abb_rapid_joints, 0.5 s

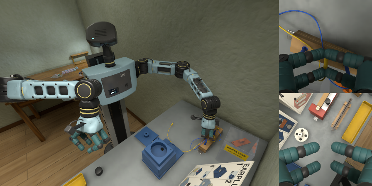R joints 147 52 -127 114 -81 95 15, 455 -296 292, 24 -34 -91, -82 -57 0, 16, tips 19 -16 109, 19 16 109, -19 16 109, -19 -16 109. L joints 90 41 -102 70 90 -70 -34, 606 277 54, 15 -1 -99, -44 90 -7, 0, tips 19 4 110, 19 -7 111, -19 -6 110, -19 6 110. Torso joints 674. Base. Camera 790 -281 697, -70 45 -55, 59 81 -8
T_ROB_R: MoveAbsJ [146.7,52.3,-127.1,114.2,-80.8,94.8,14.8], vmax, fine, tool0;
T_ROB_R: g_MoveTo 16.2;
T_ROB_R: Set_thumb [18.6,-16.3,109.3];
T_ROB_R: Set_index [18.6,16.1,109.3];
T_ROB_R: Set_middle [-18.6,15.8,109.5];
T_ROB_R: Set_ring [-18.6,-16.1,109.0];
T_ROB_L: MoveAbsJ [89.7,40.9,-102.5,69.6,90.3,-70.2,-34.5], vmax, fine, tool0;
T_ROB_L: g_MoveTo 0.0;
T_ROB_L: Set_thumb [18.6,4.2,110.4];
T_ROB_L: Set_index [18.6,-6.7,111.1];
T_ROB_L: Set_middle [-18.6,-6.3,110.0];
T_ROB_L: Set_ring [-18.6,5.9,109.9];
Set_torso [673.9];
Set_base [0.0,0.0,0.0];

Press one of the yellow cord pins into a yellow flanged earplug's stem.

T_ROB_R: g_MoveTo 16.0;
T_ROB_R: Set_thumb [18.6,-15.7,109.5];
T_ROB_R: Set_index [18.6,16.2,109.2];
T_ROB_R: Set_middle [-18.6,15.9,109.4];
T_ROB_R: Set_ring [-18.6,-15.7,109.3];
T_ROB_L: MoveAbsJ [89.6,40.9,-102.5,69.5,90.5,-70.2,-34.6], vmax, fine, tool0;
T_ROB_L: Set_thumb [18.6,-0.5,107.2];
T_ROB_L: Set_index [18.6,0.1,106.1];
T_ROB_L: Set_middle [-18.6,0.7,106.0];
T_ROB_L: Set_ring [-18.6,-0.9,106.1];
Set_base [-0.1,0.2,0.0];
